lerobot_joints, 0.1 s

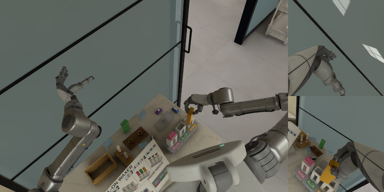R joints 33 82 -65 128 39 -21 45, 522 -261 279, 4 25 -97, 80 57 18, 21, tips 15 30 134, 26 67 135, 7 67 135, -11 47 60. L joints 45 58 -23 133 17 -71 144, 663 223 729, 71 -70 -9, -70 -71 -1, 104, tips 9 10 133, 25 -112 135, 7 -113 135, -11 -113 131. Torso joints 927. Base. Camera -34 181 1438, 55 -18 -82, -41 -91 -8
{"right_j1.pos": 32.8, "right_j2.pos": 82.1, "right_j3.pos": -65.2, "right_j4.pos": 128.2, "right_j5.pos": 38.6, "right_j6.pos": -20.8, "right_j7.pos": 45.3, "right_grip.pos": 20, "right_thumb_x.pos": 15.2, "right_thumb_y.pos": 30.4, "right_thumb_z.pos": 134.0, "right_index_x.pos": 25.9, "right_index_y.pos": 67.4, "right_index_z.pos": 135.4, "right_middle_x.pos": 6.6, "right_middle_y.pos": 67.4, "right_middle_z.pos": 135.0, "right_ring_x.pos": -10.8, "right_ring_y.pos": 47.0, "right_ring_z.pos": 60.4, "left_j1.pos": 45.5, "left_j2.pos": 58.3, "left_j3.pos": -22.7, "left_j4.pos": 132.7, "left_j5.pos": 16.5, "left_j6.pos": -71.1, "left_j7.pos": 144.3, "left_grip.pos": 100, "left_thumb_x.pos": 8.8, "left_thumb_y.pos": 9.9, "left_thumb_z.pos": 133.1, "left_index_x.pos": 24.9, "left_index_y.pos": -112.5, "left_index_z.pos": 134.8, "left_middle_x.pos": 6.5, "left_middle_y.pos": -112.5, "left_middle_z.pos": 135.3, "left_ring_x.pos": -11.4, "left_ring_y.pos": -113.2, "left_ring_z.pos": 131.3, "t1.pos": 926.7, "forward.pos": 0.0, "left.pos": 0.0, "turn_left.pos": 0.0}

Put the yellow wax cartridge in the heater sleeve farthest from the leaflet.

{"right_j1.pos": 26.3, "right_j2.pos": 78.5, "right_j3.pos": -57.7, "right_j4.pos": 125.6, "right_j5.pos": 30.4, "right_j6.pos": -26.9, "right_j7.pos": 54.8, "right_grip.pos": 6, "right_thumb_x.pos": 15.3, "right_thumb_y.pos": 44.4, "right_thumb_z.pos": 130.1, "right_index_x.pos": 24.7, "right_index_y.pos": 60.0, "right_index_z.pos": 133.3, "right_middle_x.pos": 6.9, "right_middle_y.pos": 61.8, "right_middle_z.pos": 132.8, "right_ring_x.pos": -10.8, "right_ring_y.pos": 47.0, "right_ring_z.pos": 60.4, "left_j1.pos": 45.5, "left_j2.pos": 58.3, "left_j3.pos": -22.7, "left_j4.pos": 132.7, "left_j5.pos": 16.4, "left_j6.pos": -71.2, "left_j7.pos": 144.3, "left_grip.pos": 100, "left_thumb_x.pos": 8.8, "left_thumb_y.pos": 9.9, "left_thumb_z.pos": 133.1, "left_index_x.pos": 24.9, "left_index_y.pos": -112.5, "left_index_z.pos": 134.8, "left_middle_x.pos": 6.5, "left_middle_y.pos": -112.5, "left_middle_z.pos": 135.3, "left_ring_x.pos": -11.4, "left_ring_y.pos": -113.2, "left_ring_z.pos": 131.3, "t1.pos": 926.8, "forward.pos": 0.0, "left.pos": 0.0, "turn_left.pos": 0.0}
